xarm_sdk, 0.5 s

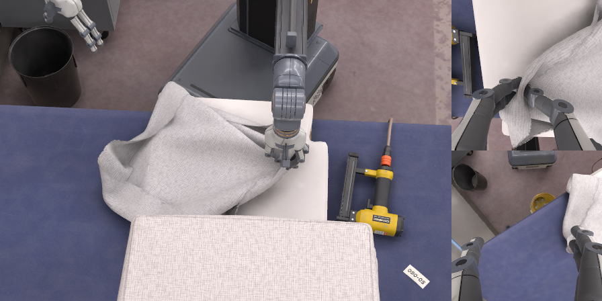R 659 -80 295, 0 0 -100, 0 100 0, 126, tips 0 -75 146, 12 74 147, -12 74 147. L 617 492 152, 0 -1 -100, 48 -88 1, 0, tips 0 0 145, 12 -12 148, -12 -21 145. Camera 1382 891 1709, -40 -29 -87, -55 83 -3
right.set_servo_cartesian([658.7, -80.4, 295.0, -180.0, -0.1, -180.0])
right.set_gripper_position(850)
right.move_thumb(0.0, -74.9, 145.6)
right.move_index(11.5, 73.6, 146.7)
right.move_middle(-11.5, 73.6, 146.7)
left.set_servo_cartesian([616.8, 491.9, 151.6, 179.6, 0.1, 28.9])
left.set_gripper_position(0)
left.move_thumb(0.0, 0.5, 144.8)
left.move_index(11.5, -12.1, 147.9)
left.move_middle(-11.5, -20.7, 144.7)

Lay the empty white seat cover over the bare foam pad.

right.set_servo_cartesian([658.6, -80.4, 295.1, -180.0, -0.1, -180.0])
left.set_servo_cartesian([580.7, 562.4, 99.4, 179.9, 0.1, 28.9])
left.move_thumb(0.0, -19.4, 132.4)
left.move_index(11.5, 9.9, 137.9)
left.move_middle(-11.5, -13.4, 142.3)
